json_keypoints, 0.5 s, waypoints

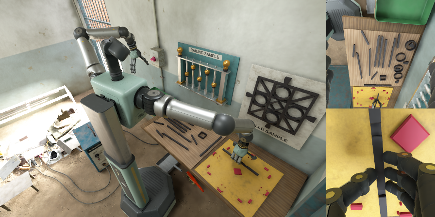R 348 -656 58, 0 0 -100, -97 24 0, 7, tips 0 -13 144, 23 12 147, 0 11 147, -23 11 146. L 444 243 489, 5 -17 -98, 98 -17 8, 126, tips 0 76 145, 23 -74 147, 0 -74 147, -23 -74 147. Base. Camera -403 -732 1058, 57 53 -63, 61 -78 -10
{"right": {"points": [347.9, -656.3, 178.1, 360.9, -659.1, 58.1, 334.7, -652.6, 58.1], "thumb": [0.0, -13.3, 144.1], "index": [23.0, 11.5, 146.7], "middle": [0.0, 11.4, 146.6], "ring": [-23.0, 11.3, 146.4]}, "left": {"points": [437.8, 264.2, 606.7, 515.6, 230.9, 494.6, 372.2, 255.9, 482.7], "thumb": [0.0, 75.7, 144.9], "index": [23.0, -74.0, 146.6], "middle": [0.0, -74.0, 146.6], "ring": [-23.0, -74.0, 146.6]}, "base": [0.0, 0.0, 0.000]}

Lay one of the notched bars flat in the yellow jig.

{"right": {"points": [338.3, -676.8, 156.7, 348.2, -679.7, 36.8, 328.8, -674.8, 36.7], "thumb": [0.0, -1.4, 139.1], "index": [23.0, 4.4, 144.1], "middle": [0.0, 4.5, 144.1], "ring": [-23.0, 4.7, 144.1]}, "left": {"points": [437.7, 265.0, 606.5, 515.6, 231.5, 494.5, 372.1, 256.5, 482.6]}, "base": [-0.1, -0.2, 0.000]}
